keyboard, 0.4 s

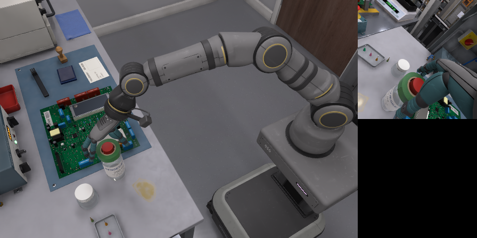R -180 665 396, 5 99 -9, -90 0 -44, 81, tips 13 -10 103, 18 88 105, 3 89 105. Camera 802, 0 80 60, 100 -1 0

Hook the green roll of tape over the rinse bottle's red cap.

> a1 r14 w1
